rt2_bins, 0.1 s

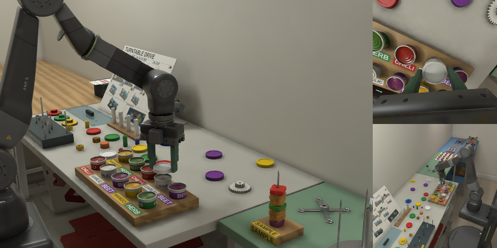R 489 -86 90, 0 0 -100, 60 -80 0, 56. Base. Camera -24 -1276 629, 42 85 -31, 89 -45 -2

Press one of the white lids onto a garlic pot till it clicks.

0 128 128 128 128 128 128 149 128 128 128
